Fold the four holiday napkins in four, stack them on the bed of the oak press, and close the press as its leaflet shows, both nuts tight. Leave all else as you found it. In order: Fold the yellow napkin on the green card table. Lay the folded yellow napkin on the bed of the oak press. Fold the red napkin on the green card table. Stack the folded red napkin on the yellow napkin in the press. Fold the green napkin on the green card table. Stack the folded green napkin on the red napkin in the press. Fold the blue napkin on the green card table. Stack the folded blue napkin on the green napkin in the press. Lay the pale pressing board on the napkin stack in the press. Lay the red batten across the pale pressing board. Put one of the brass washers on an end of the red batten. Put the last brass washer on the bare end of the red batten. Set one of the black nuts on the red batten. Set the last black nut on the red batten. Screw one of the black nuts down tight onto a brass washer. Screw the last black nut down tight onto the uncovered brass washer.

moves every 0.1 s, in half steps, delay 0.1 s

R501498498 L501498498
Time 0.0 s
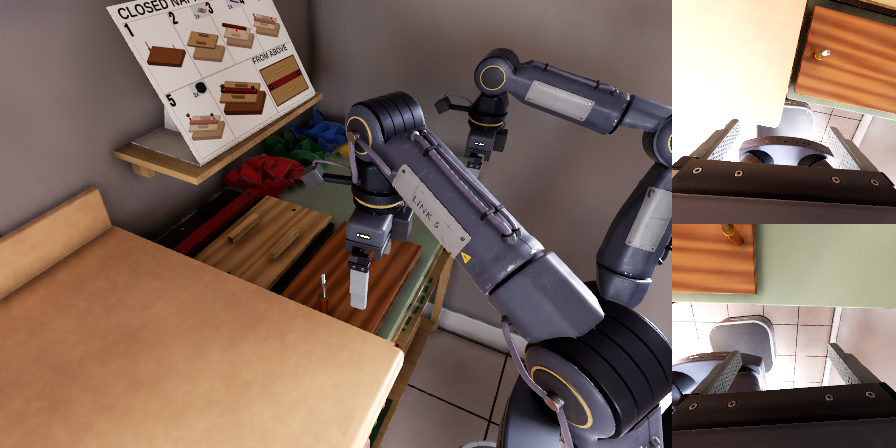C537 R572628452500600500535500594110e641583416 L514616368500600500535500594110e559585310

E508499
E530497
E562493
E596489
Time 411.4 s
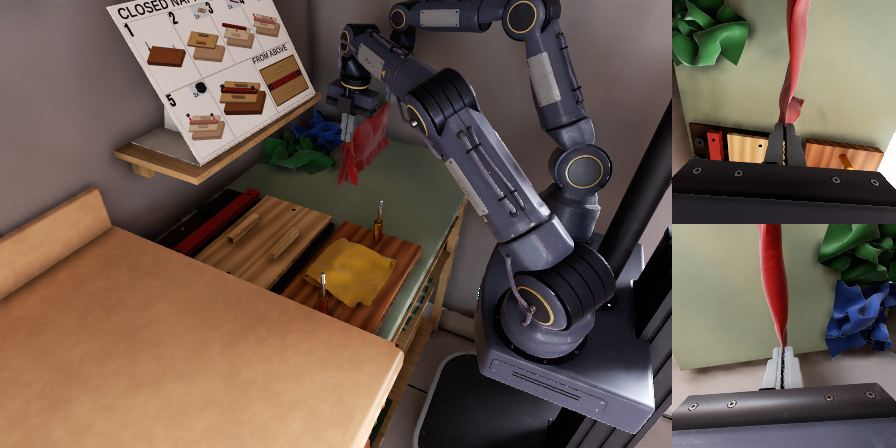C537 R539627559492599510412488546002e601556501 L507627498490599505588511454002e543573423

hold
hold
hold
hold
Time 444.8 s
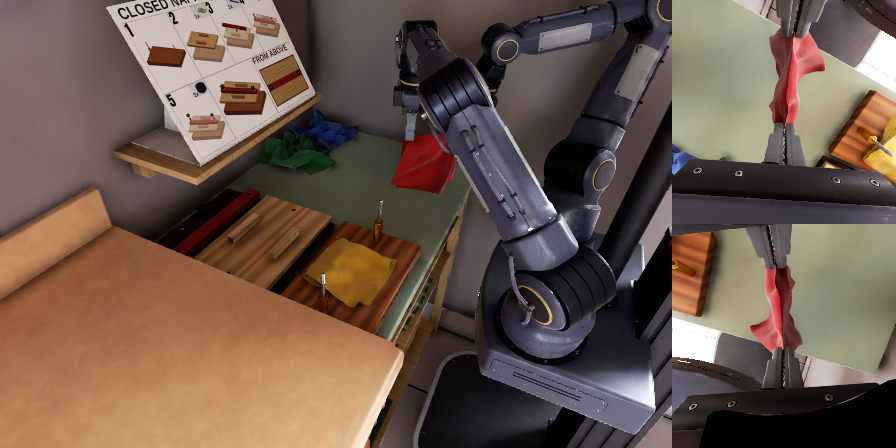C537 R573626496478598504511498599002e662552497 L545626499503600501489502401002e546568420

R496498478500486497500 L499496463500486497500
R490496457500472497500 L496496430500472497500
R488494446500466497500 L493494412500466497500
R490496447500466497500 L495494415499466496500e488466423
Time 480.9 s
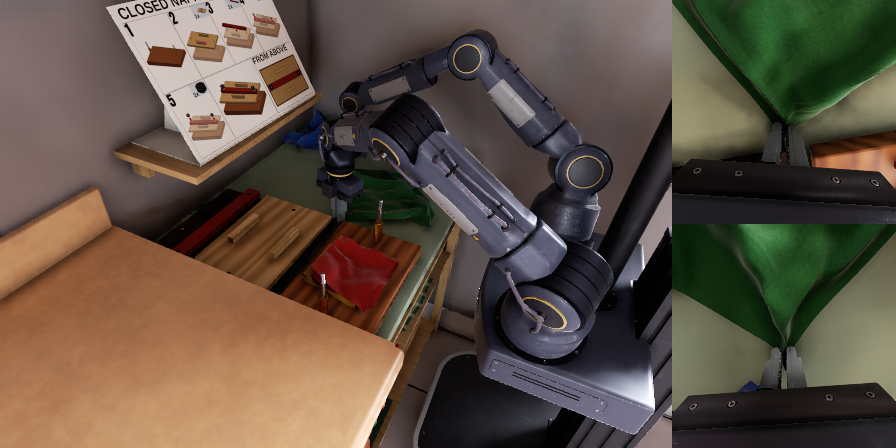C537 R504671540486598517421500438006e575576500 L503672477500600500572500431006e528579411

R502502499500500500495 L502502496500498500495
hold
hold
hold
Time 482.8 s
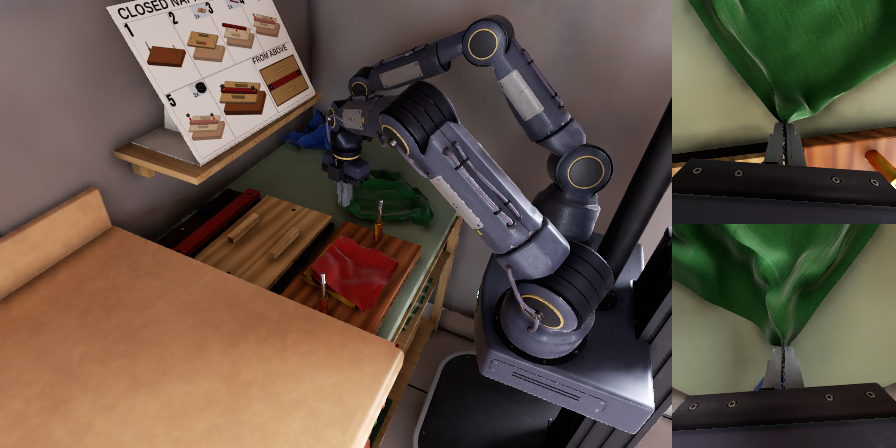C537 R511660540486598517413496451002e581568499 L507660479498600501575502434002e532574410

R573440499494532499500 L546440507502492503500
R573440499493532501500 L547440509501492502500
R572440502494532502500 L547440509501492502500
R572440502494532499500 L546440510502492503500
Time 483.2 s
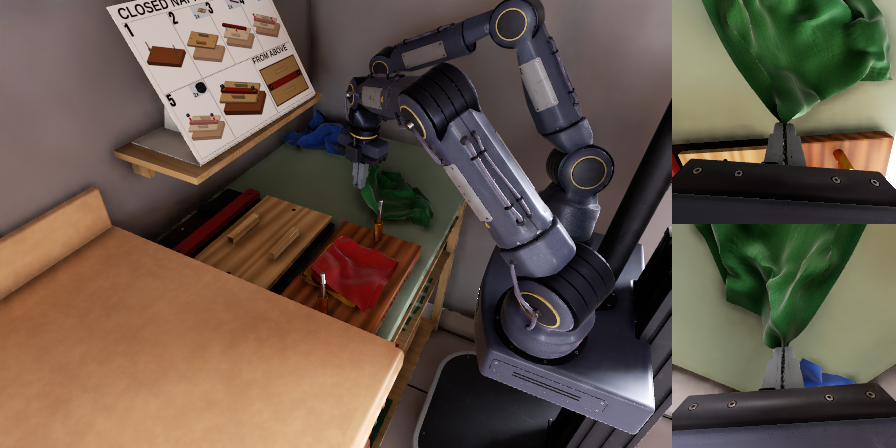C537 R526648540489598515404493472002e592558495 L516648481496600502579504439002e538566408

R574440501494532499500 L547440509502492503500
R573442499494532499500 L547442509501492502500
R573440499494532502500 L547440509501492502500
R573440499494532502500 L546440507502492503500
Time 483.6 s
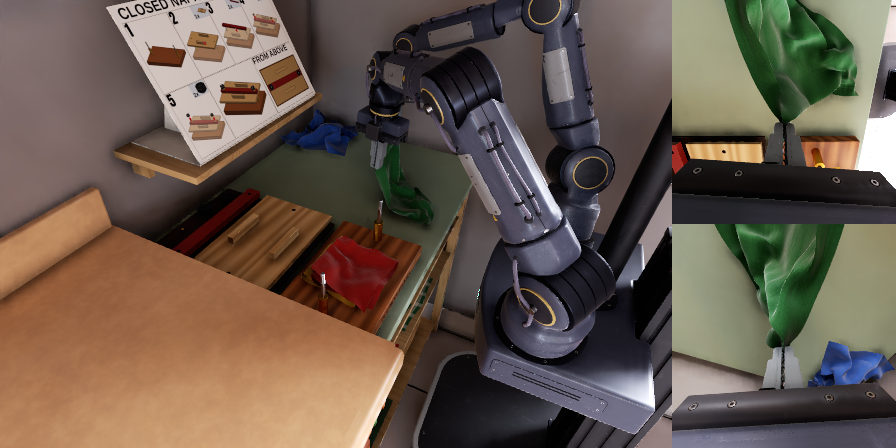C537 R541636541492599514400492496002e606550493 L526635484494600503582506444002e545561407

R578442490494530499500 L553442500501492502500
R581444480496526498500 L561446491500492500500
R584444475497524500500 L565444485500492500500
R584446475497524500500 L562446485500492500500
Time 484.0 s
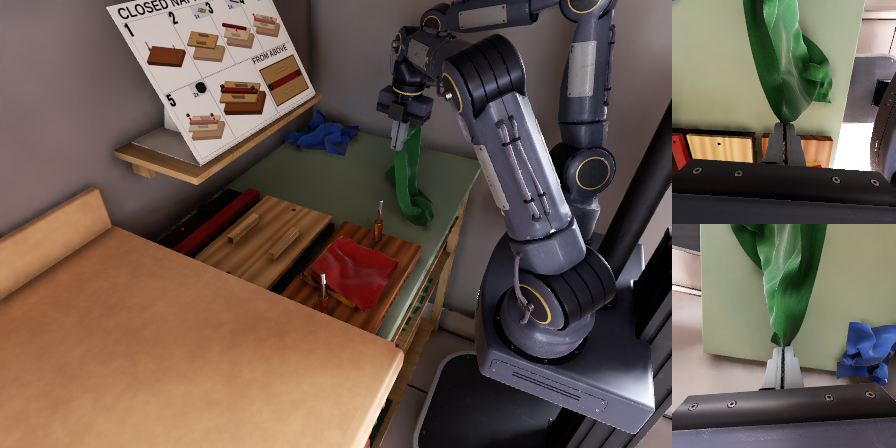C537 R558624539493599512402491517002e623545491 L537624483493600503585508448002e552556405

R586446474497524500500 L562446485500492500500
R584446475499524498500 L562446485502492499500
R582446475499524498500 L562446485502492499500
R580446473497522500500 L563446484500494500500
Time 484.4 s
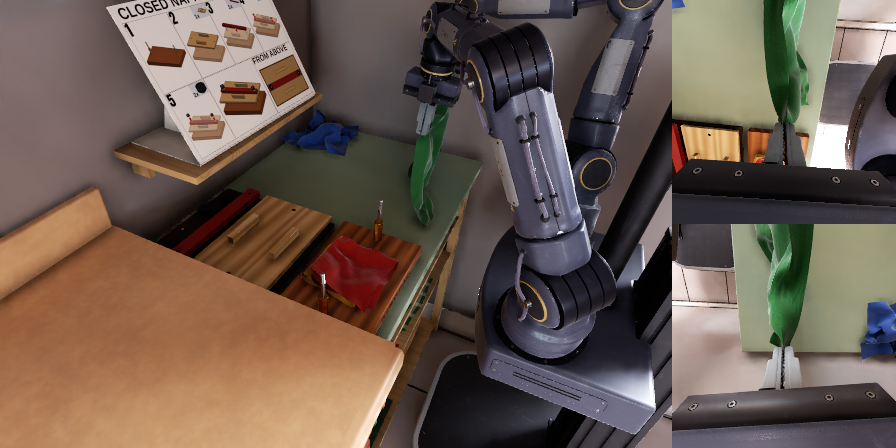C537 R575613534495599512406491534002e645545490 L550612481493600504588508454002e558551401

R572450472496514498500 L560452479499496498500
R564454471498508497500e567528511 L558456473
R558458470499504496500 L557460469
R557458469 L557460469498500497500
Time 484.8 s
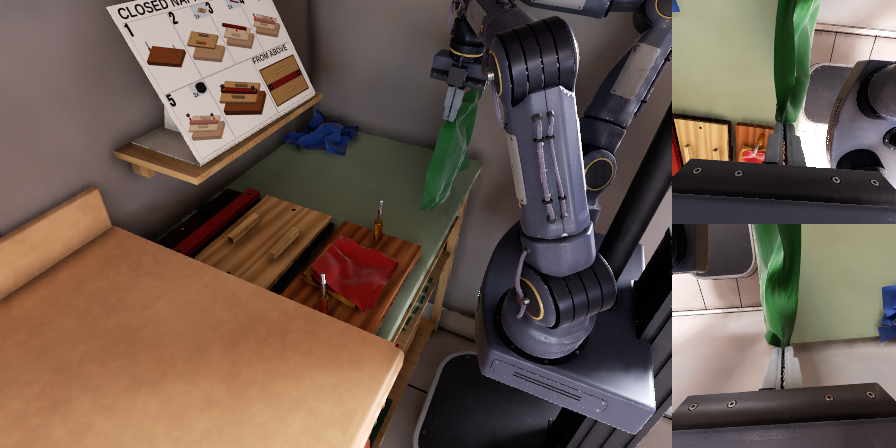C537 R590603528497599510410493543002e662550492 L563602477493600503589507456002e563548397

R557458469498502497500 L557460469
R554462471498502497500 L552462470499500496500
R534476481 L534476479
R514490492 L513490490
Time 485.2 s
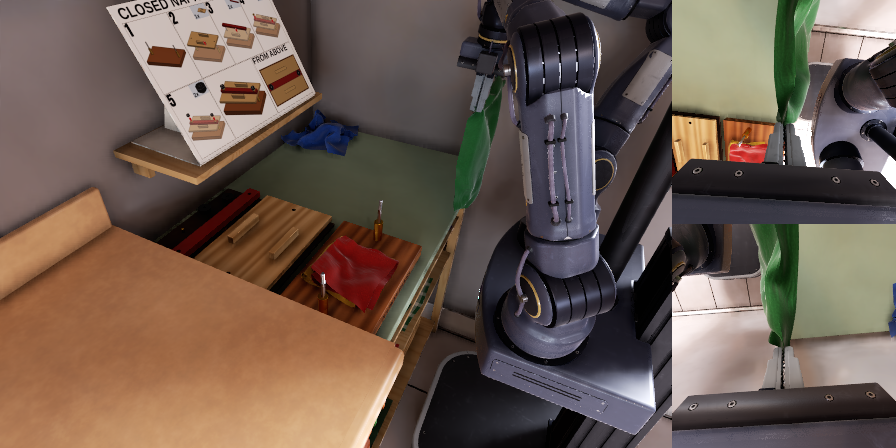C537 R601595523498600509410495544002e673556493 L574595471496600502589505456002e567545393

R500498497
hold
hold
hold
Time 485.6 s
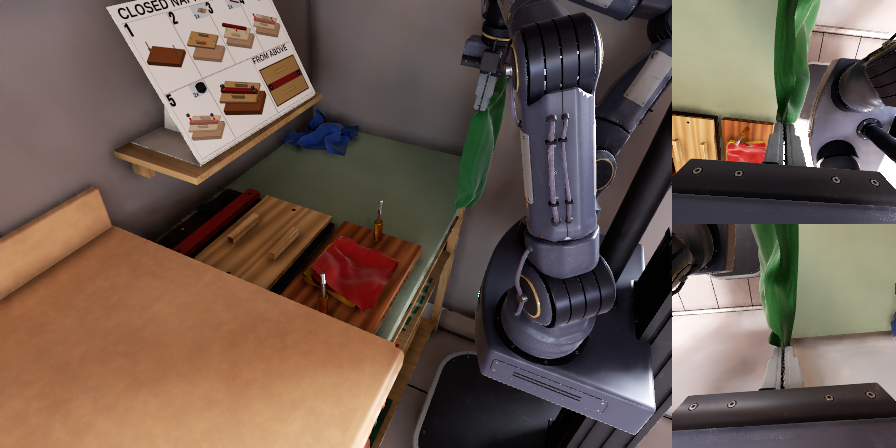C537 R602595523499600509410495544002e674556493 L574594471496600502589505456002e568545392

R499498496
L499500496
R499498496
hold
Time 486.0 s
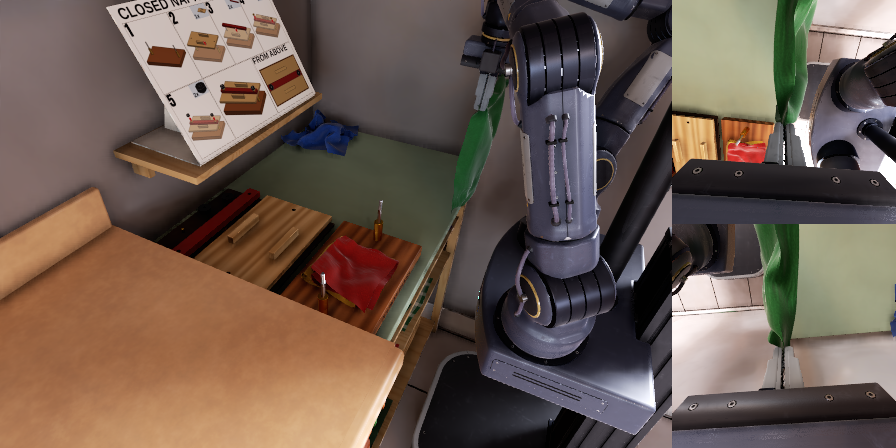C537 R602595523499600509410495544002e674556493 L574594470496600502589505456002e568545392

hold
hold
hold
hold
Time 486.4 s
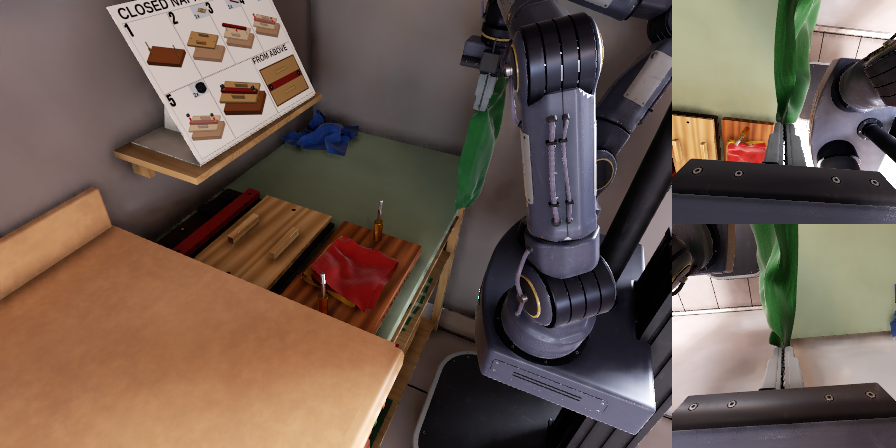C537 R602595523499600509410495544002e674556493 L574594470496600502589505456002e568545392

hold
hold
hold
hold
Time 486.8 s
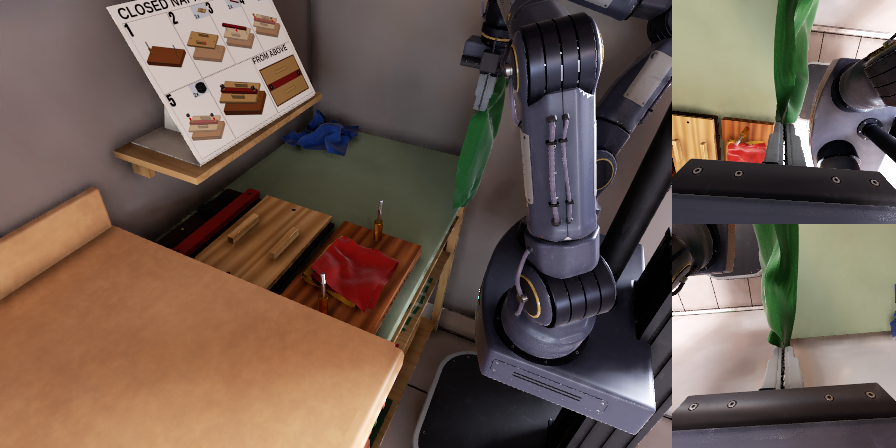C537 R602595523499600509410495544002e674556493 L574594470496600502589505456002e568545392

hold
hold
hold
hold
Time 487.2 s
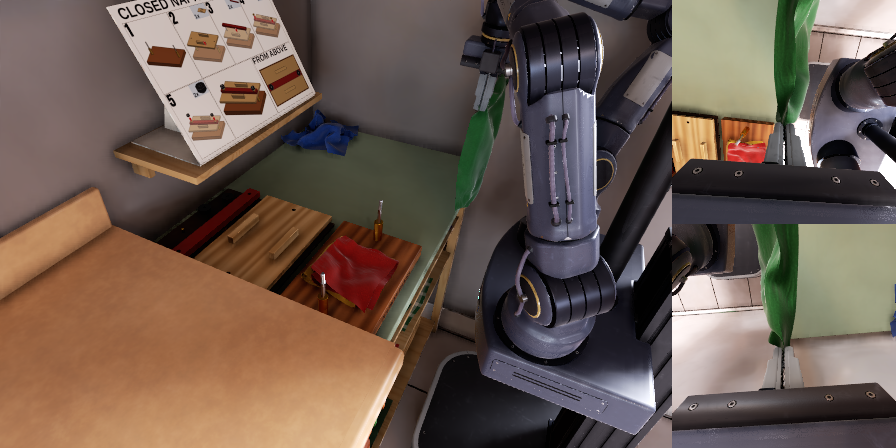C537 R602595523499600509410495544002e674556493 L574594470496600502589505456002e568545392

hold
hold
hold
hold
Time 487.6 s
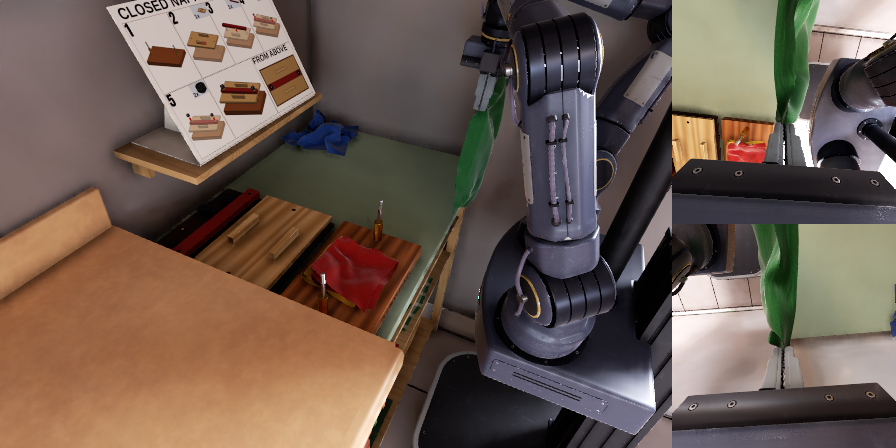C537 R602595523499600509410495544002e674556493 L574594470496600502589505456002e568545392

hold
hold
hold
hold
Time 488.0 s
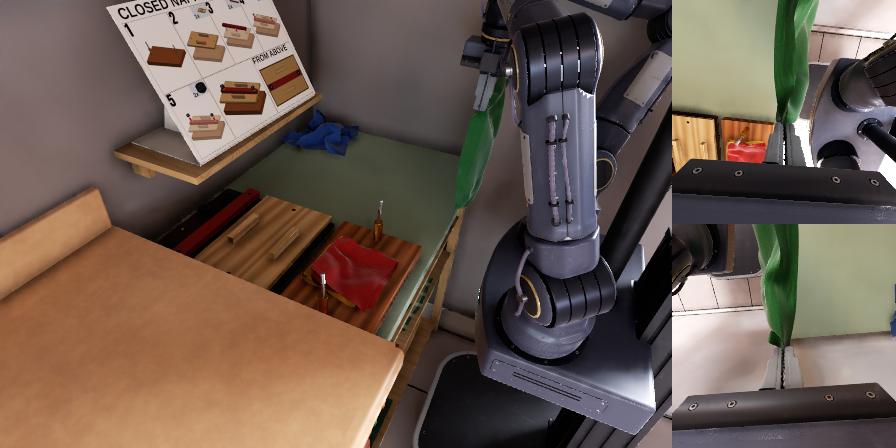C537 R602595523499600509410495544002e674556493 L574594470496600502589505456002e568545392

hold
hold
hold
hold
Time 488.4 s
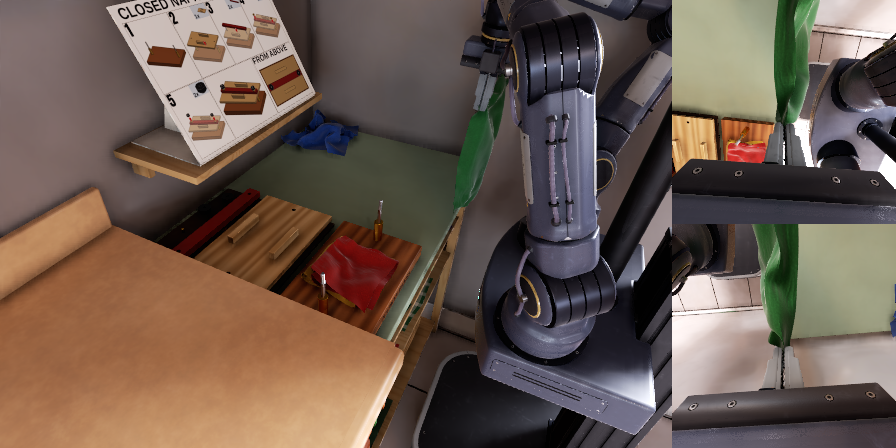C537 R602595523499600509410495544002e674556493 L574594470496600502589505456002e568545392

hold
hold
R515512491499502498500 L514512489499500498500
R529526485498502494500 L528528481498500497500
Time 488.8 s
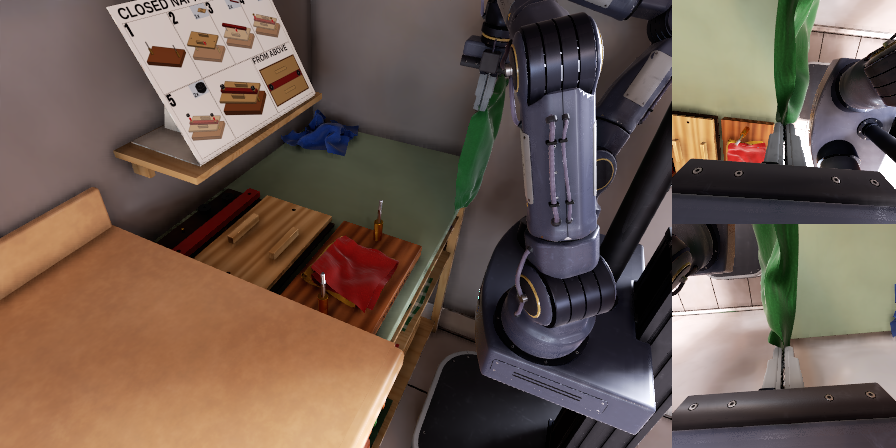C537 R602595522499600509410495544002e674556493 L574595470496600502590504456002e568545392

R537534482498500494500 L536534477498500494500
R532536483498500494500 L531536478498500494500
R520550487498500494500 L519550485498500494500
R509566493498500494500 L508566494498500494500
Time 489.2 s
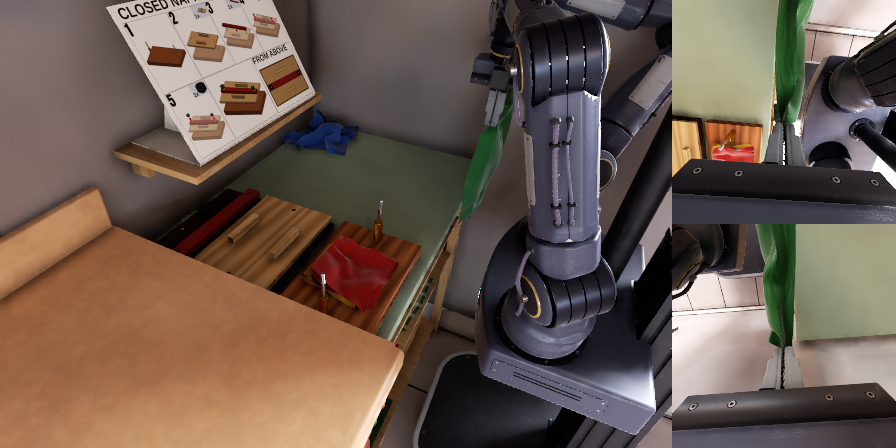C537 R609603520503600507410500544002e679559493 L581603466500600500589500455002e568545389

R502574496496500495500 L500576497498500494500
R500574497496500495500 L500576497496500495500
R500574497e491496505 L502576496496500495500
R500576497499500496500e488492504 L502576496498500494500
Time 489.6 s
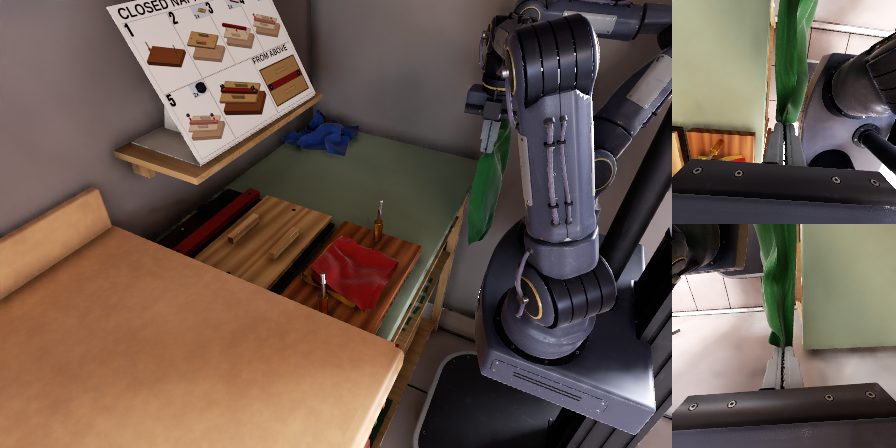C537 R609619519507600505410504544002e680559492 L582618466503600498589496455002e566545391

R502574496499500496500e480488500 L500574497499500496500
R499570498499502496500e470482500 L497570500499498496500
R483560508 L483560508
R464544515 L465546514
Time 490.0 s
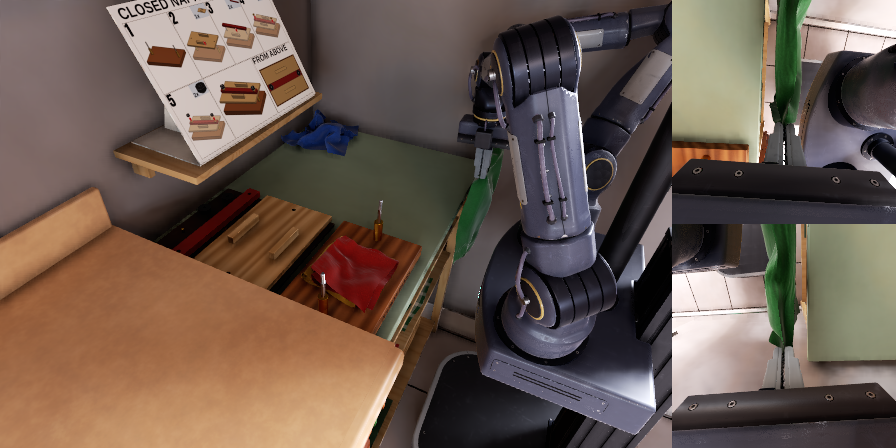C537 R609634519511599504411508545002e675557492 L581634467507600496589492456002e564547396

R456536519500500500500 L455538517
R456534519 L456536519
R455536520 L457536520
R455536520 L456536521
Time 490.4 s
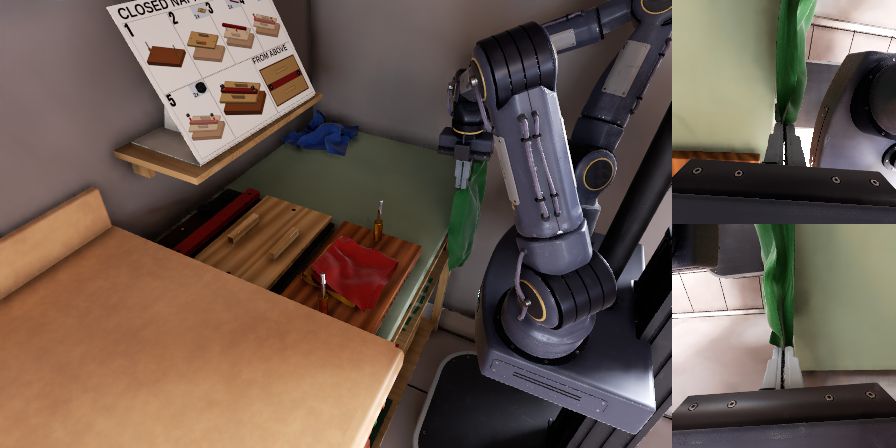C537 R600643524511599503411508545002e659549492 L572643471507600496589492456002e559551402

R456536521 L455536520
R456534521 L455536520
R449526522 L449528522
R441520525 L442520527500500500500
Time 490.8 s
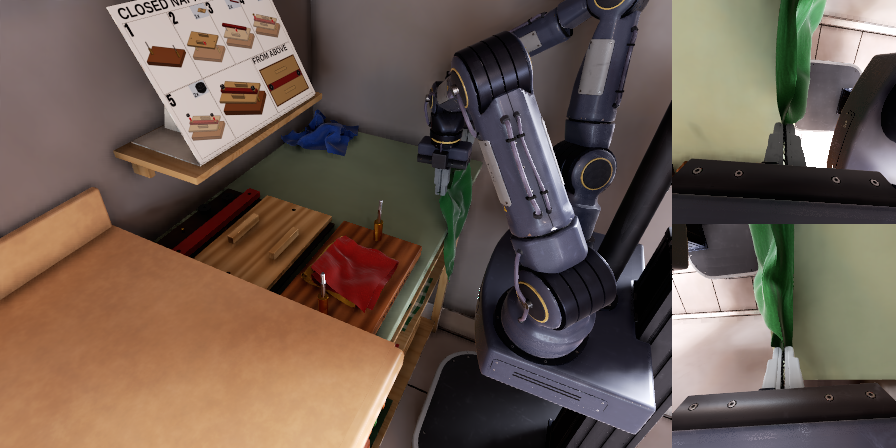C537 R590651529511599503411508545002e635544489 L562651476507600496589492456002e555555408

R438516528 L439516529
R438516531 L436516529
R438514528 L436516529
R438516528 L439516529
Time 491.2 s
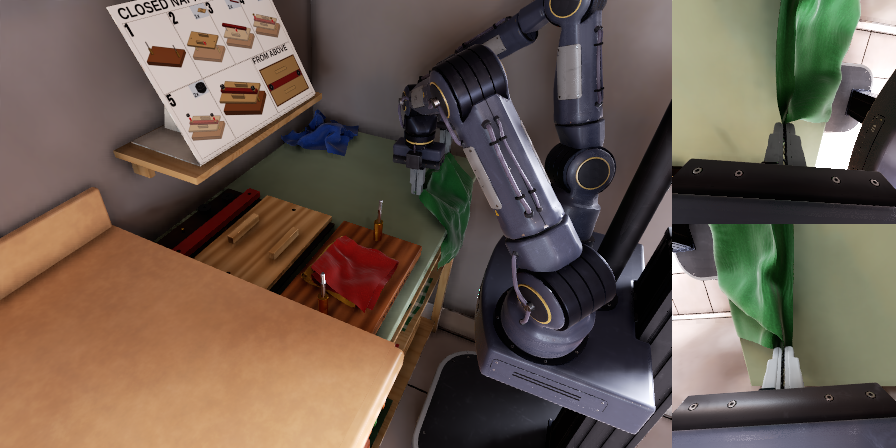C537 R577655535511599503411508545002e616546490 L549654482507600496589492456002e549561413

R436516529 L438516531
R438516531 L438516528
R438514528e437534513 L438516528
R438514528e440538514 L438516528
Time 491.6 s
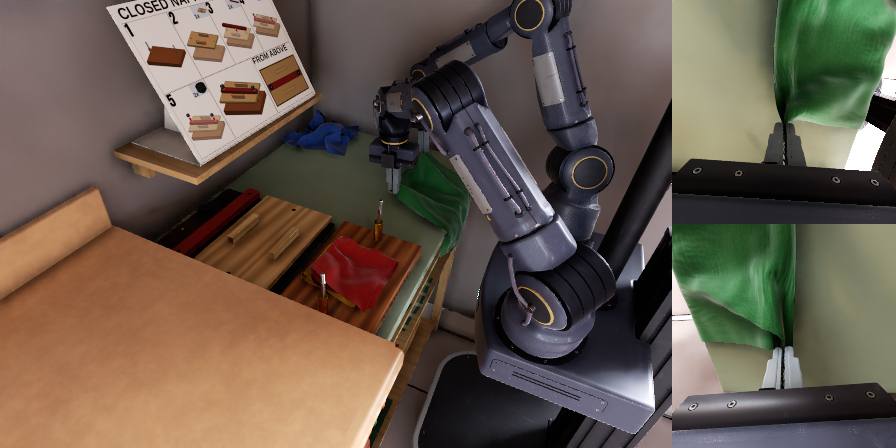C537 R563659542511599503411508545002e602552494 L536658489508600496589492456002e544569419

R438516531e442540517 L438516531
R439516529e447542520 L439518529
R452514522e458536517 L452516522
R464514515e467532513 L462516517
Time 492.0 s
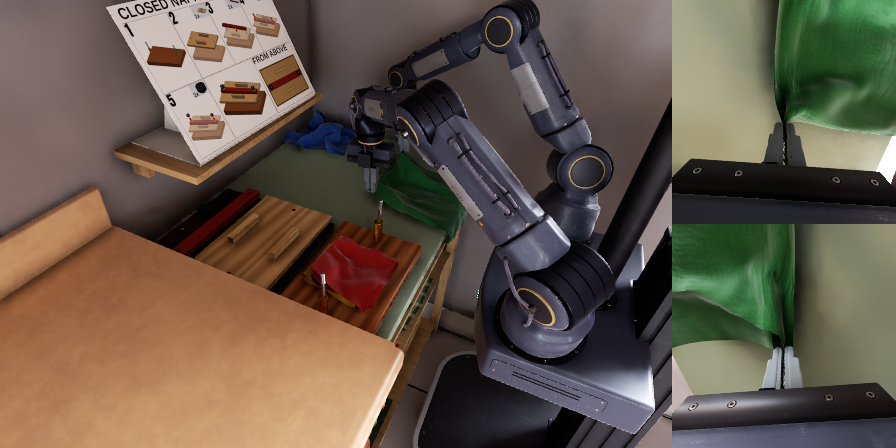C537 R550662548511599503411508545002e590560497 L523662495507600496589492456002e540579425

R470514513 L468514514
R470514513 L471516512
R470514513 L470516513
R469516512 L468514514
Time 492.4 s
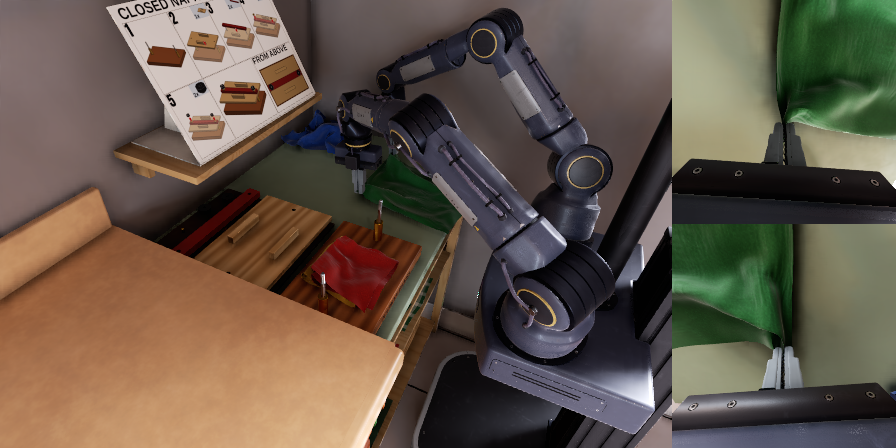C537 R543666552511599503411508545002e584566500 L516666499507600496589492456002e538586429

R470514513 L470514513
R471514512 L471514512
R483508508 L484508505
L494502499
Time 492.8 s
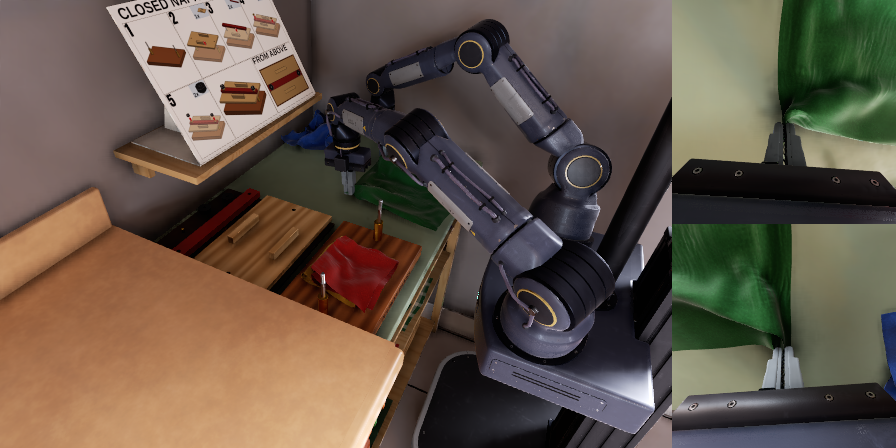C537 R537669555511599504411508545002e580572503 L509669502507600496589492456002e537594433

R500496497
hold
hold
R500500497500500500512 L500502497500500500512
R501502494500500500521 L500504497500500500521
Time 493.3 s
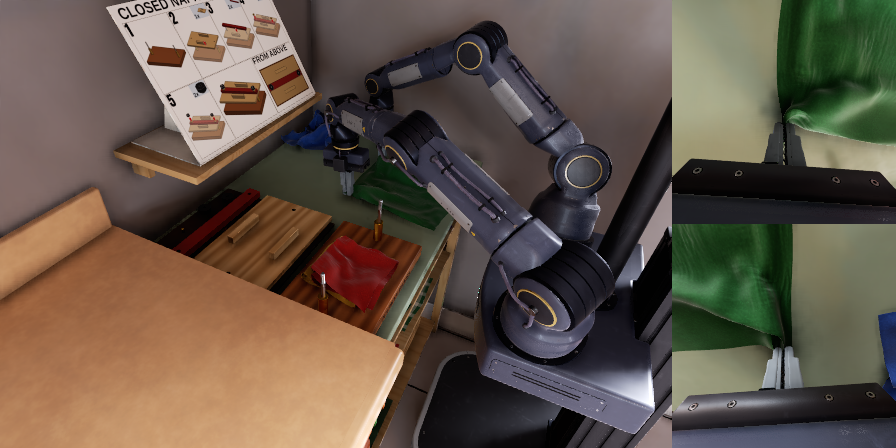C537 R537669555510599504411508545002e579573503 L509669502507600496589492456002e537595434

R499502496
R500500497 L500500497
hold
R502498499500500500509 L500500497500500500508
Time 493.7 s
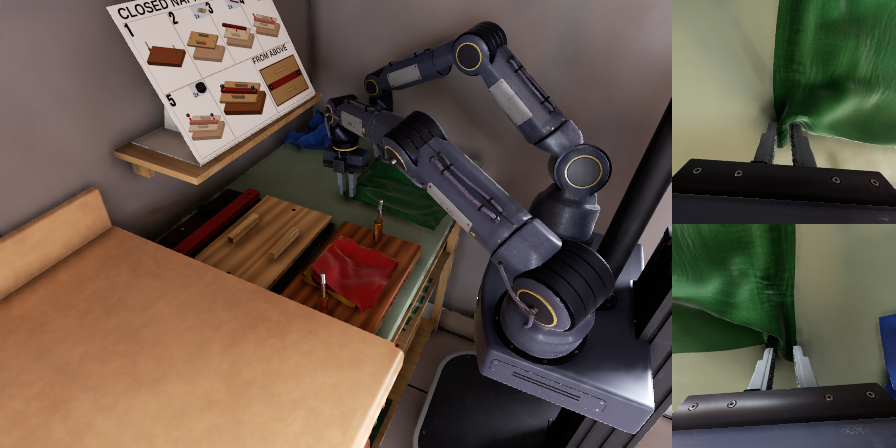C537 R536670555511599503411508545023e579574503 L509670502507600496589492456023e537596434

hold
R499500498500500500508 L500500497500500500509
hold
L499498498
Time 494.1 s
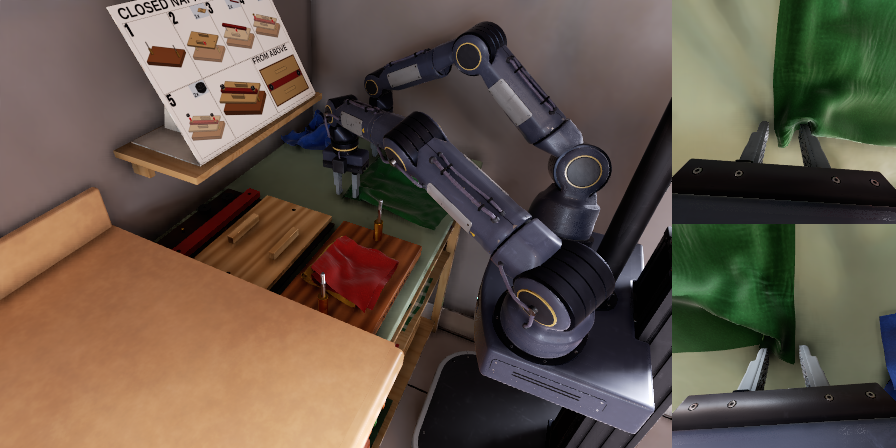C537 R536670555511599503411508545040e579574503 L509670502507600496589492456040e537596434

R499496498
R499492498 L499492498
R502474499501500504500 L500474497504500505500
R504454499502500509500 L504454495506500508500
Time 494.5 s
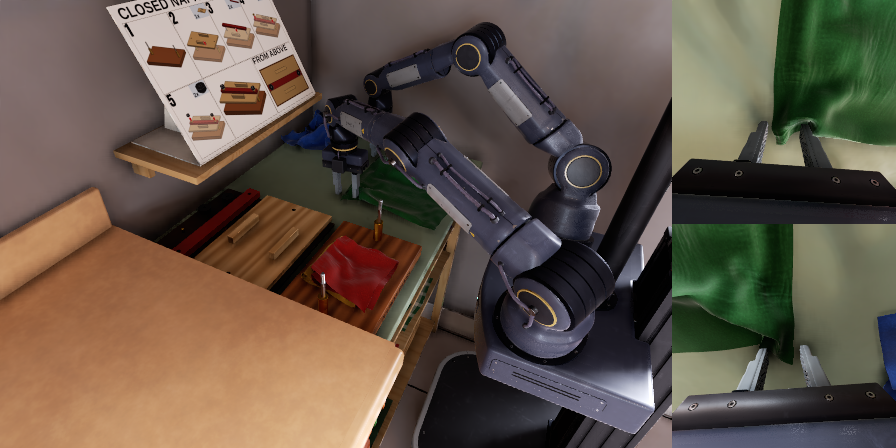C537 R536670555511599503411508545040e579574503 L508670502507600496589492456040e537597434

R506444498504500512500 L504444492505500509500
R506446498503498510500 L502448493505500509500
R504466499 L501466494
R502486499500500503500
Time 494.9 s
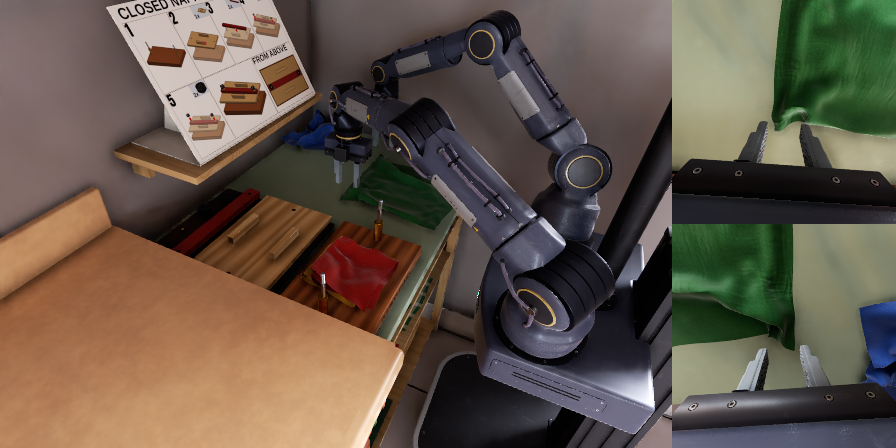C537 R537660555503600505410501544040e585567502 L509660502501600500590499456040e539588430

L500498497500500500500
hold
R508496494502500499503 L506496495500500500503
R532490476e515476481 L533492484
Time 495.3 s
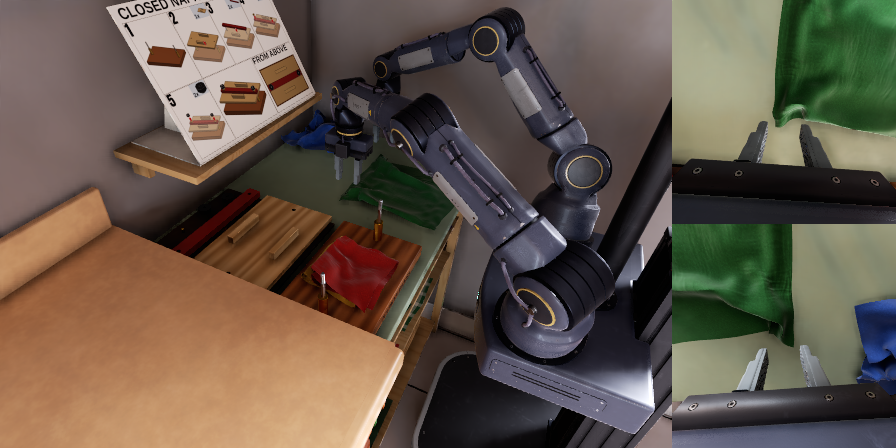C537 R537658555502600505410500544040e586566502 L509658501500600500590500456040e539586430

R559484455500500500504e540452469 L564486471500500500504
R576478441e557444466 L579478462
R573480444 L577480463
R544490466 L547488476
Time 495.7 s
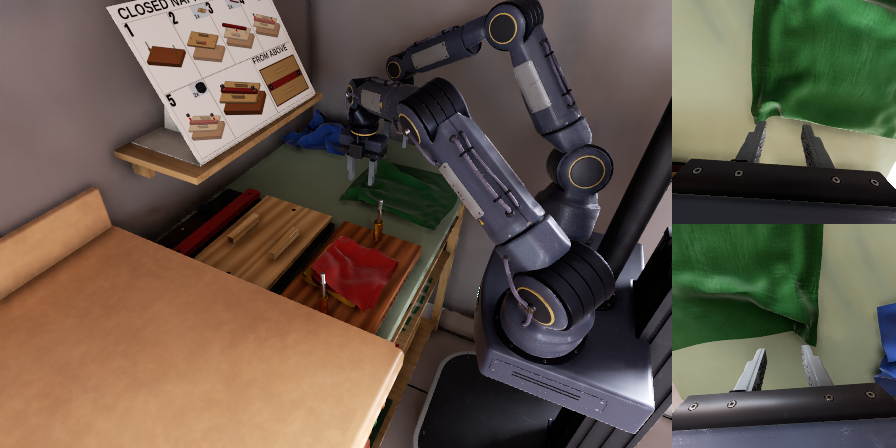C537 R547656548502600505410500544044e594557496 L519656497500600500590500456044e542576424

R516496488
hold
hold
hold
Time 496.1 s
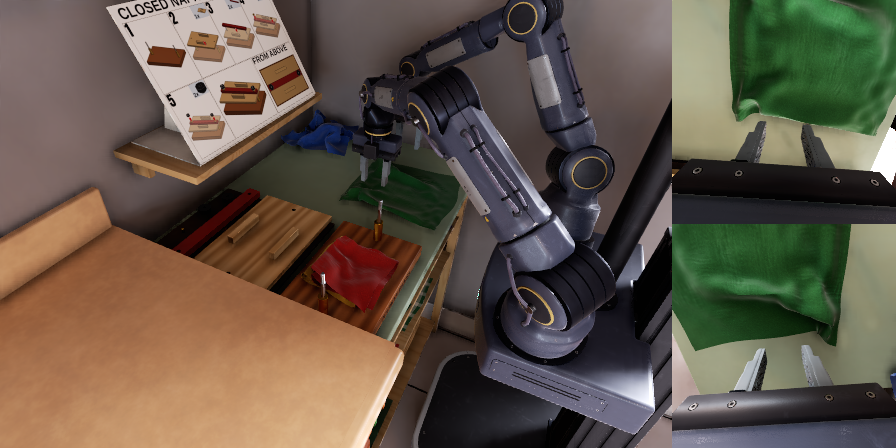C537 R553655544503600505410500544044e599554494 L525655494500600500590500456044e543572421

hold
hold
R502508493500498500500 L502514486501506502500
R503518490500496500500 L502528473501512502500
R503522488498496501500 L500532467500514500500
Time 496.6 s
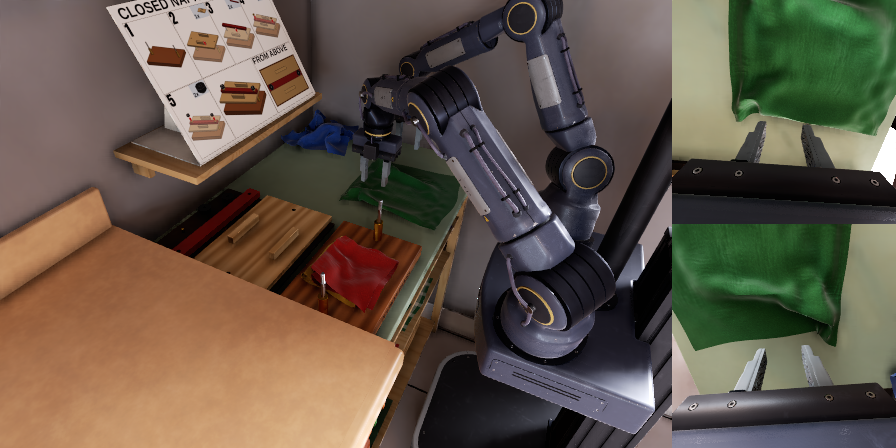C537 R553655543503600505410500544044e599554494 L525656493500600500589500454044e543572421

R503520488498496501500 L500532470500512500500
R502522493 L500536477500508500500
R502522496 L501536489
R500522497 L499536496
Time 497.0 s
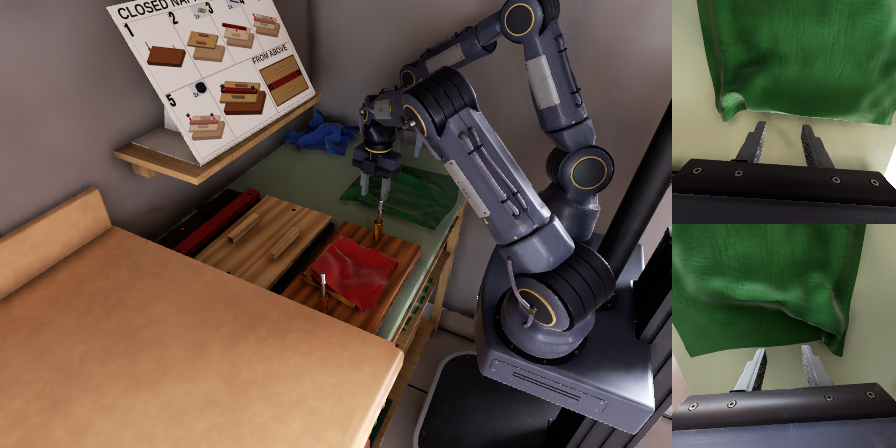C537 R553660541502600504409500541044e598555495 L525663488500600500585500447044e541571418

R500520497 L500534497
R500516497 L505520504
R502510499 L510506513
R502508499 L513498517
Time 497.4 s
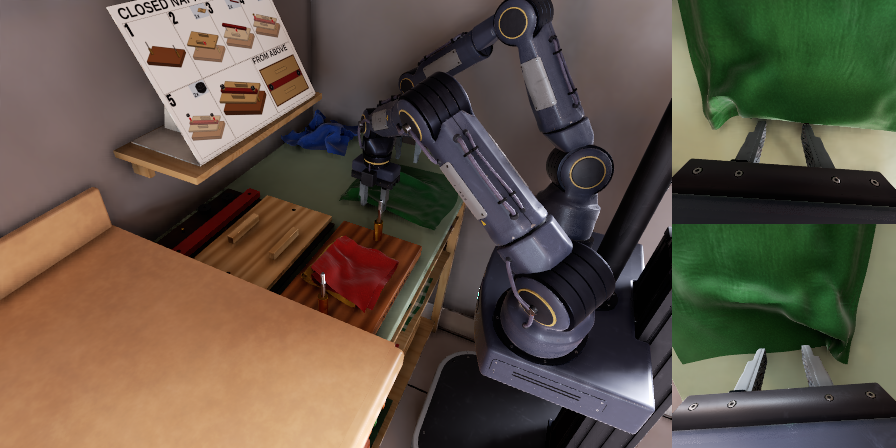C537 R553665541502600504409500541044e596557496 L525670488500600500585500447044e540574420

R502508499 L513496517
R500510497 L512498516
R500510497 L512498516
R500508497 L514500515
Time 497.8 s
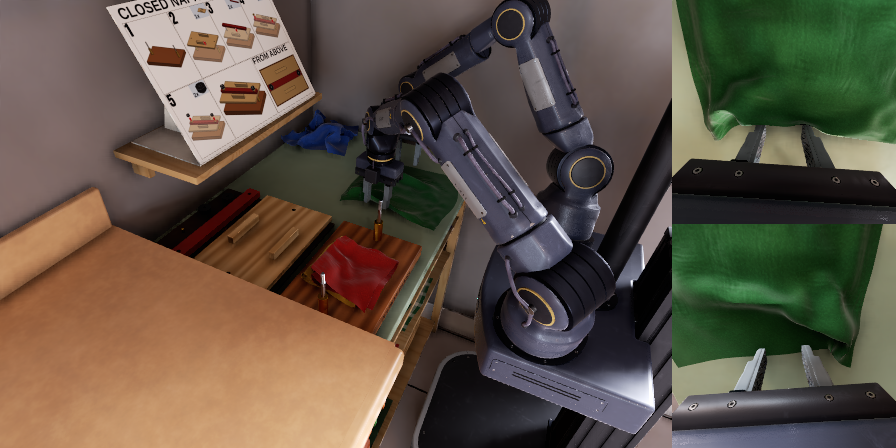C537 R553667542502600504409500541044e595557497 L528670492500600500585500447044e541575423

R500506497 L511498514
R500504497 L507498509
hold
hold
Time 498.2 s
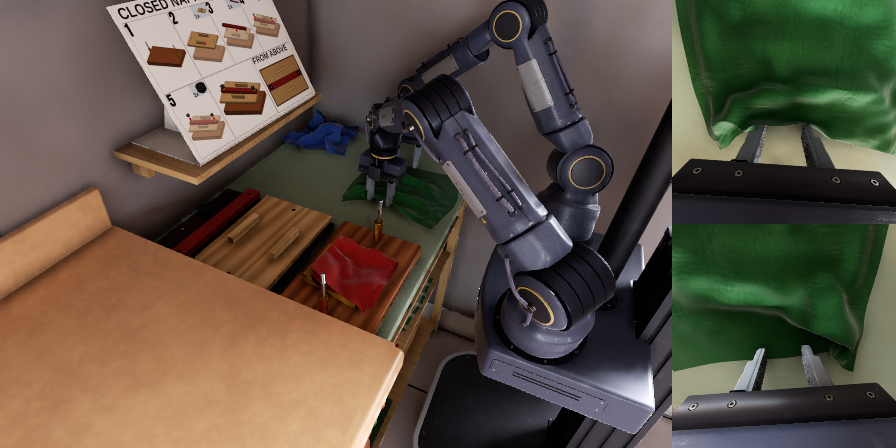C537 R553669541502600504409500541044e594558497 L530670495500600500585500447044e543576425

hold
hold
L500482497500506500500
L502466503500510500500
L510472520500508500500
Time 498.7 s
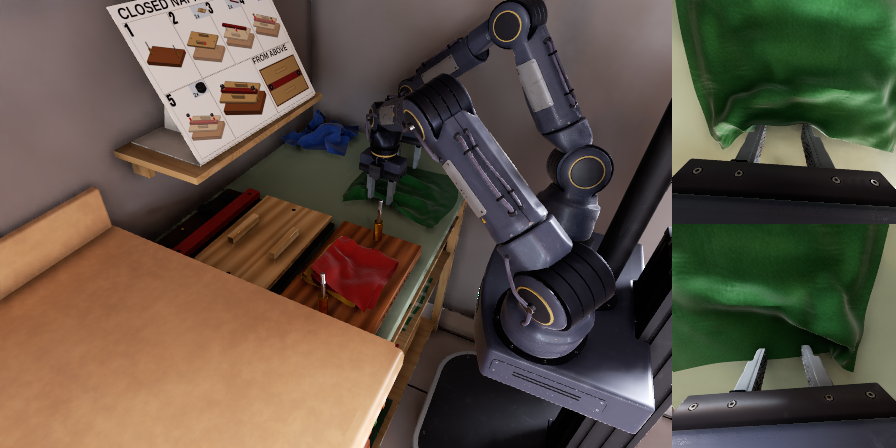C537 R553669541502600504409500541044e594558497 L530668495500600500583500445044e543576425

L517490535
L514498527
R502498499 L506498508
hold
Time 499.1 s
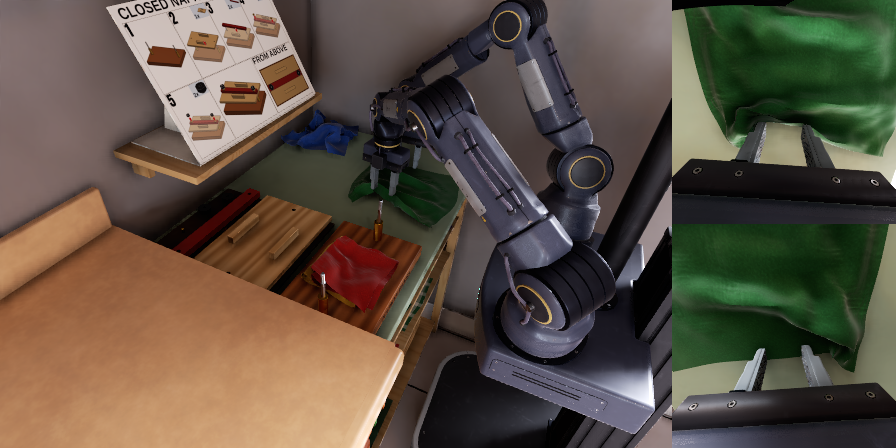C537 R553669542502600504409500541044e594558497 L532665501500600499582500443044e545578428

hold
hold
R503498500 L500514500
R501500502 L500528500
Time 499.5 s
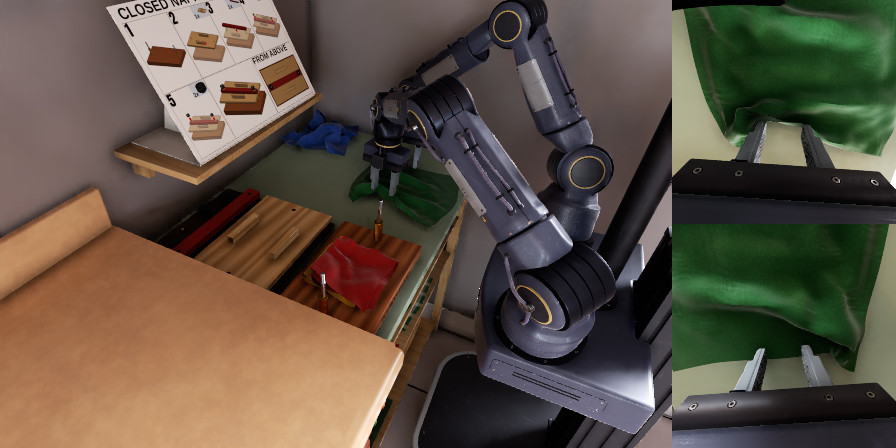C537 R553669542502600504409500541044e594558497 L532666500500600500582500443044e545578428

R501504502502498499500 L499528498
R502510499 L499516498503500500500
R500510497 L500512497
R500510497 L503510498
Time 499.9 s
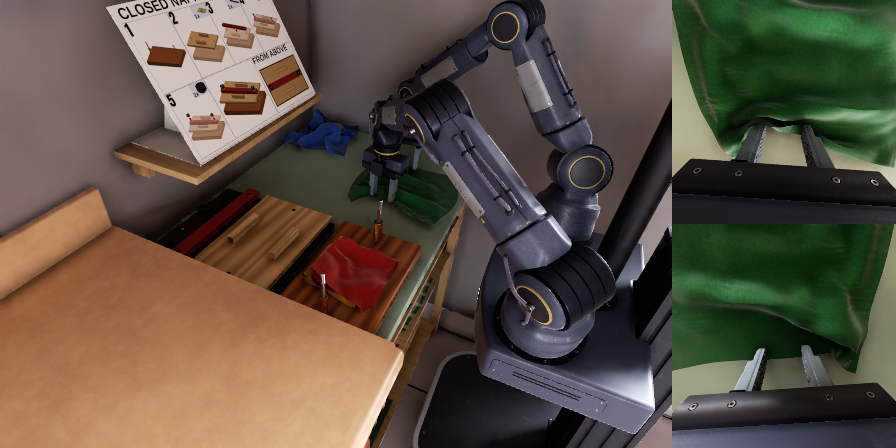C537 R553671542503600505409500541044e593559498 L532671501500600500582500443044e544580430

R500506497 L503508498
hold
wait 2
R503502498500502500493 L502506499500500500493
hold
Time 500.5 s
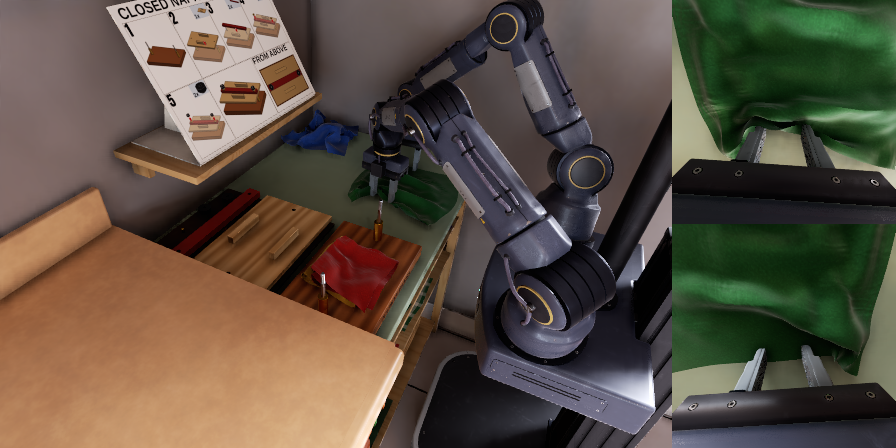C537 R553672542502600505409500541044e592559498 L532671501500600501582500443044e544580430

R502502499500500500500 L502506496
R502502499500500500504
hold
hold
